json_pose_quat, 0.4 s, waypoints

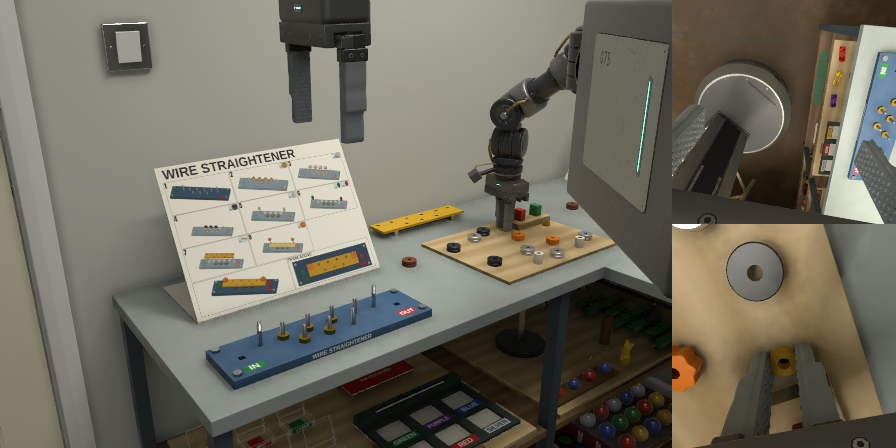R 104 -759 22, 0 0 -100, 47 -88 0, 18. L 457 107 443, 0 0 -100, 50 -87 0, 110. Base. Camera 396 734 554, 8 -94 -33, -100 -7 -3
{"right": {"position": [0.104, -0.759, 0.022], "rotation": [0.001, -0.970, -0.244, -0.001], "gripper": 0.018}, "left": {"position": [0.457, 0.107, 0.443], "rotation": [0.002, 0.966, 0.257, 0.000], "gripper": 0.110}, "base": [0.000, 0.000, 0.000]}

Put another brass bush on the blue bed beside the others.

{"right": {"position": [0.105, -0.757, 0.066], "gripper": 0.010}, "left": {"position": [0.457, 0.106, 0.443], "rotation": [0.001, 0.967, 0.255, -0.001]}, "base": [0.000, 0.000, -0.001]}
